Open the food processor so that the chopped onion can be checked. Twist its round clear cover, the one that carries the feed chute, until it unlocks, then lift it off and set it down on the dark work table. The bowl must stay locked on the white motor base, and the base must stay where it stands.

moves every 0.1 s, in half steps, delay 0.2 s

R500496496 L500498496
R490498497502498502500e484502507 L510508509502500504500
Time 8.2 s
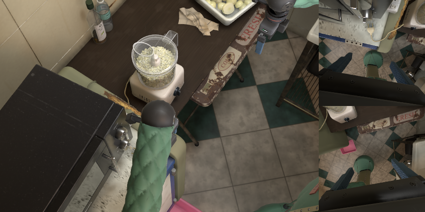C565 R576788442500600500557500582110e697756470 L487784346500600500558500582110e475752222

R476502501502494508500e473516516 L522522527506500508500
R458506504503490512500e465518520 L539538550509500515500
R446510507503488516500e463508514 L548550569513498519500
R438510506505486518500 L556558577515498521500
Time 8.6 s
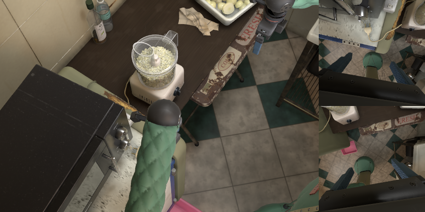C565 R574788442498600501556501583110e695757471 L489787348497600501558500582110e475751224

R434508506505486520500 L555560579515498521500
R434506504505486520500 L555558579515500521500e499480588
R434508502505486520500 L551558579517500521500e504478594
R436508502505486520500 L551558581517498521500
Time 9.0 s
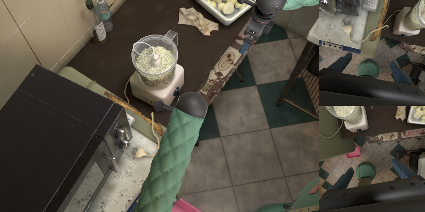C565 R559791444484599503547505588110e689759474 L500800366482598511556501583110e474748237

R436508504505486520500 L551560583517498523500
R434506506505486520500e465502508 L549558585515498523500
R432506504505486520500e466500506 L547556587515500523500
R434506502505486520500e463504508 L545556589517500521500e523492626
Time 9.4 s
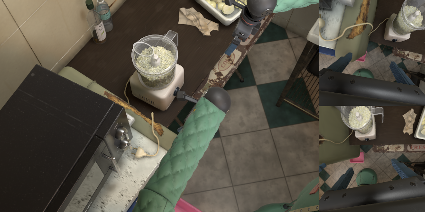C565 R548793446473596503538508592110e684759475 L509811381469593519555502583110e475743257

R436508502505486520500e463510510 L541556587517498521500e527498628
R436506504505486520500e465510510 L539554588517498521500e532504632
R436506502505486520500e463512510 L537554590515500523500e536512634
R434506502505486520500e461514512 L534552594515500523500e540518637
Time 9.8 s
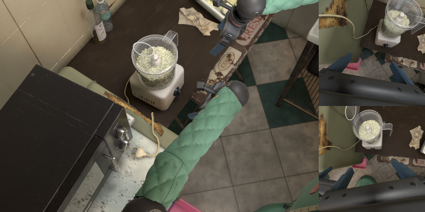C565 R534795447460591503527509596110e678759476 L518823400454585528554502584110e481740281

R434506502505486520500e461516512 L529552594515498523500e542526633
R436506502505486520500e463516510 L524550596517498521500e547532627
R436506502505486520500e461518510 L520550599517500523500e551538625
R434506502505484520500e459520512 L514546601517500523500e553544621
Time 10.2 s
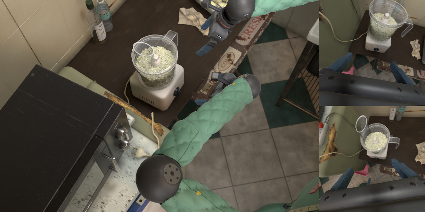C565 R519797449446584500515509598110e671761478 L525836422440572536553502585110e489741307

R434504502505486520500e459522512 L508544603515498523500e553550615
R436504502505486520500e459524512 L498542604515498521500e552556607
R438506500505486520500e459524512 L490538606515498523500e552558599
R436504502505486520500e457526511 L478534605517500523500e551562593
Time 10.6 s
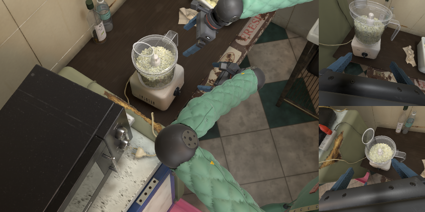C565 R505799450435576496503508600110e664764479 L528846444430558541552502585110e500748331

R436506500505486520500e457528511 L470528602517500523500e539572580
R436504502505486520500e455530511 L456522600517500523500e506606564
R436506500505486520500e455534509 L444516599515498523500e483630553
R442506501505488518500e457534509 L437510584513498521500e476630539
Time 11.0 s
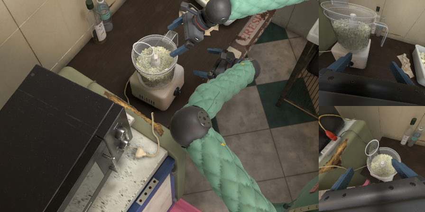C565 R492801451426567491492504600110e657767481 L523854465422542546551501586110e510758348

R454504499503490516500e463532508 L444502567511500517500e482606527
R472496498501494510500 L462498540509500513500
R490496495 L481494515
R500494494502498502500
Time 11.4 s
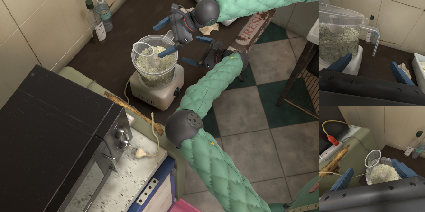C565 R481803452420558486484501599110e650772482 L512857482417528548550500586110e506780356

R502496496
R500498498500500500500
L498498498
hold
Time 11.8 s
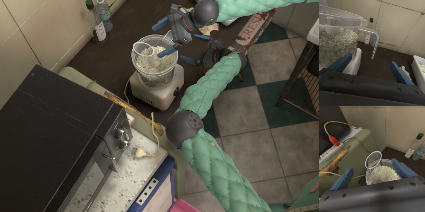C565 R480802452419557486482499598110e649772482 L511856483416526548550500586110e506782356

R500496494
R502494492 L500492496
R502494492 L500492494
hold
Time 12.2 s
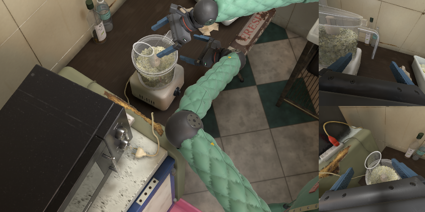C565 R480803452419557486483500599110e649773482 L511856483416526548550500587110e506782356

hold
R496500496 L498496502500500500460
R482522497500502500500 L487494517500500500460
R464548498500504500491 L474492533500502500460
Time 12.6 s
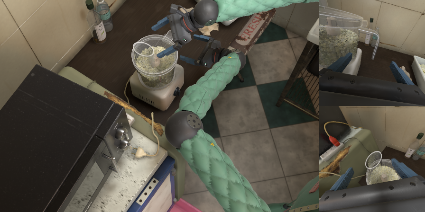C565 R480802452419557486483500599110e649772482 L511856483416526548550500587110e505782356

R450570497500504500500e440520500 L460498538500502500460e509530517
R444574493e434522498 L452504535500500500467
R449566489e436524498 L456504527e495554510
R460552492 L465504518e484566503
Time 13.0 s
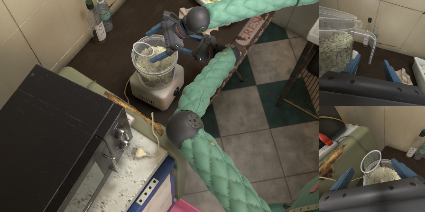C565 R472813452419557487485500599101e642774482 L504856490417526549551500586054e506784357

R472534492 L475504511e488554501
R483524491 L486500507
L494498502
hold
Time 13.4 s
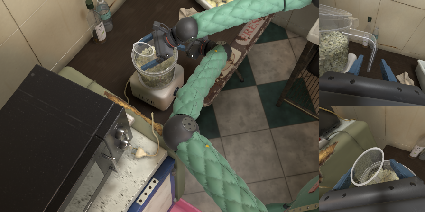C565 R464824451419557487485500599101e633776481 L497858494417526549550500586050e504792357

hold
R500498496500500500460 L502496498502502500460
R498500496500500500460 L500498498502502500460
R498500496500500500460 L498498498500500500460
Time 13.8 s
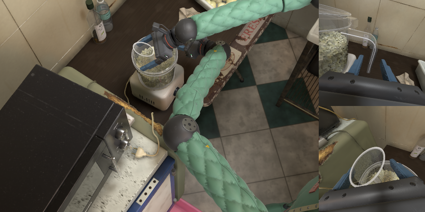C565 R464825450419557488485500599101e632777481 L497858494417526549550500586050e503792357

R500498496500500500460 L500496498500500500467
R500496496500500500490 L502496498500500500500
R500496496500500500490
R500496496500500500490
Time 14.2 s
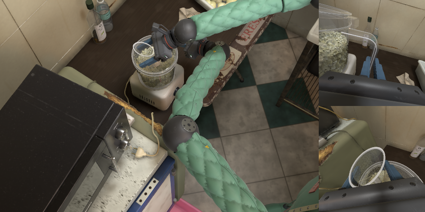C565 R463825450419557488485500599068e632777481 L496858494417526549551500586011e503793357

hold
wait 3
R500496494500490500500 L506496496500502500500
R503496490500482500500 L510496495500506500500
R507498486500470500500 L512496493500508500500
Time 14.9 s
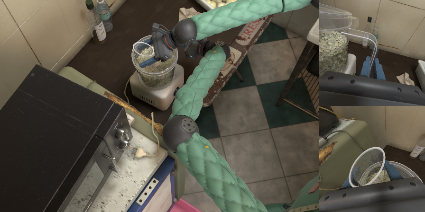C565 R463825450419557488485500599068e632777481 L496858494417526549551500586011e503793357

R511498481496460500500 L514496493500508500500
R517498477492456500500 L514496493500508500500
R521498477492454500500e487612521
R523498477492450498500 L512496493
